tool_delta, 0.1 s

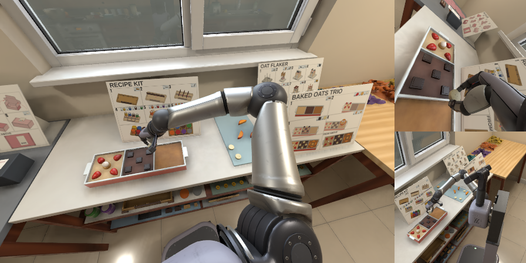R -201 470 328, 0 100 0, -92 0 39, 12, tips 12 23 104, 12 58 105, 6 37 55, -8 35 49. Base. Head -26 49. Camera 568, 0 76 65, 100 0 0

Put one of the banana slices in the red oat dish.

R524551512499500493488t500507498i501492498m500500500r500500500 B500500500
